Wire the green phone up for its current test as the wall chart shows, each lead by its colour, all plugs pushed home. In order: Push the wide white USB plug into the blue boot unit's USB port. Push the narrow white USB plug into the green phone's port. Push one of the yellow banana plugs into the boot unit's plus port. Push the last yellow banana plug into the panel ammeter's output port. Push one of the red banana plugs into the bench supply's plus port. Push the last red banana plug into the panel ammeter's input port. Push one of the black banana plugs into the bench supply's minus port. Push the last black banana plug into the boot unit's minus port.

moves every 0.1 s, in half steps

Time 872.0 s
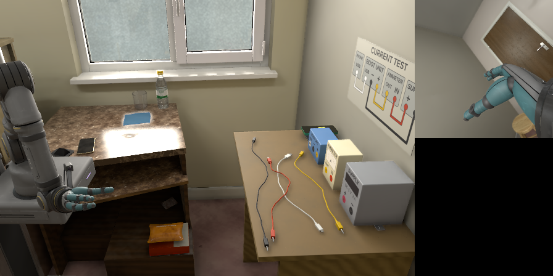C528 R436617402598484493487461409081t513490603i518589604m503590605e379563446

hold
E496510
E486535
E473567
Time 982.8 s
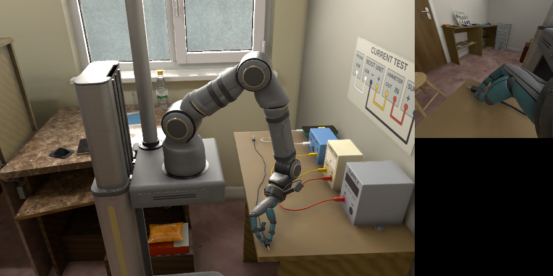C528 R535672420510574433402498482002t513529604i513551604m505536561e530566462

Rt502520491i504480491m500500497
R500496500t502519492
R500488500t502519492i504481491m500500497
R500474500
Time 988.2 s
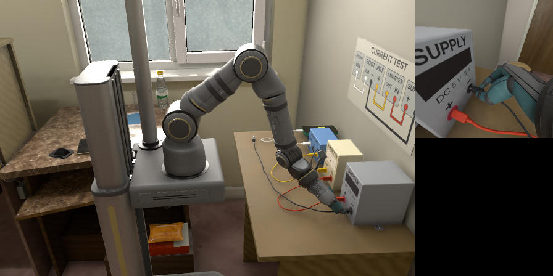C528 R594665441569572501503498400000t511531603i513549604m506537553e528563470

R520502501
R522500502
R524502502
R526502502
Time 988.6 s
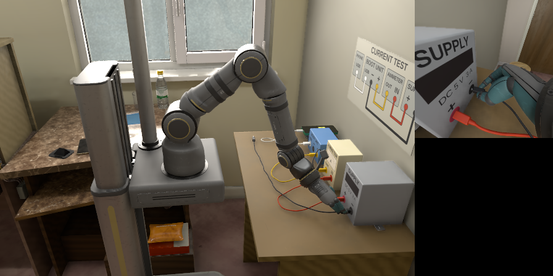C528 R595665441569572501503498400000t509531603i513549604m506537553e528563470

R524502502t507519492
hold
Rt506520492
hold
R514502501
R512502501
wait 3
R510500501t503510497i502491497
R508502501t499500500i500499500
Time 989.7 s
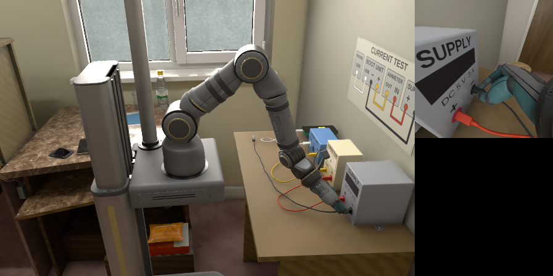C528 R596665441569572501503498400000t509530603i514548604m506537553e528563470

R506502500t500499500i500501500
R502502500t501499500i500501500
Rt501498500i500502500
R494498502t501498500i500502500
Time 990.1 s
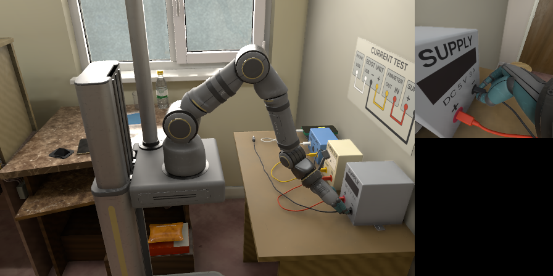C528 R597666441569572501504498400004t509528603i513551604m506537553e528563470

R483482509t502489501i500511501m500500503
R470466524t502485501i499516501m500500505
R456454555t502487501i499513501
R444456586t502492500m500500505
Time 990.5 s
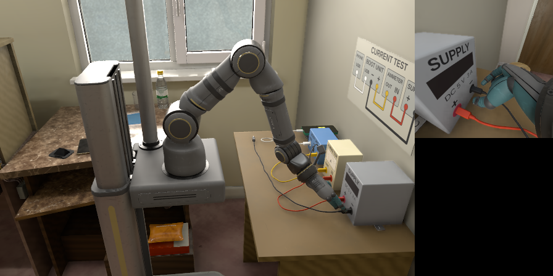C528 R593661444570572501504498400023t511515604i513565605m506537557e524559472

R438464612m500500504
R437474622m500499504
R439484630
R441490630
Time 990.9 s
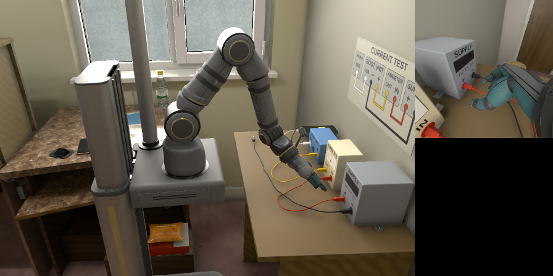C528 R582656464570572501504498400027t512512604i512567605m506536562e517553479

R445494626500488502500
R450496619500476502500
R454500609500462502500
R456502605500456502500
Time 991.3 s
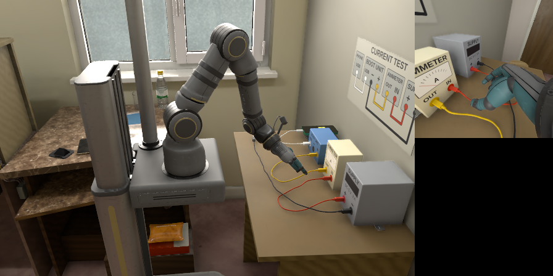C528 R573655485569572508514498401027t512512604i512567605m506536562e514552486

R459502601500450502500
R461502601500448502500
R461504601498448502500e491498513
R461504601498450502500
